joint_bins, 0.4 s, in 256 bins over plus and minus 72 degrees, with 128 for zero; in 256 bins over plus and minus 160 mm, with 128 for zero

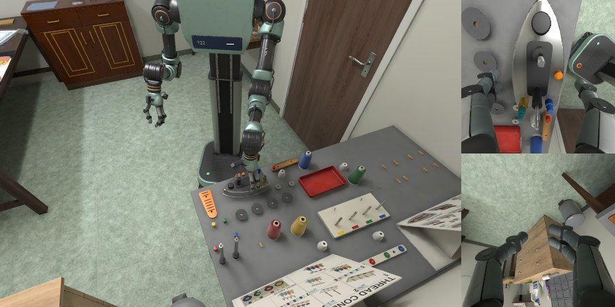R joints -15 8 138 0 -100 -64, 390 -278 188, 39 -11 -91, 36 93 5, 32, tips 0 -25 145, 12 24 147, -12 24 147. L joints 32 -5 64 -4 -96 31, 584 196 88, -1 0 -100, -88 -48 1, 120, tips 0 69 145, 12 -67 147, -12 -68 147. Torso joints 824. Base. Camera 1185 195 942, -64 -8 -76, -12 99 0

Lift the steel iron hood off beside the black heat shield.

128 128 128 128 128 128 65 128 128 128 128 128 128 128 128 128 129 128 117 128 138 129 242 128 128 128 128 128 128 128 128 128 128 128 128 128
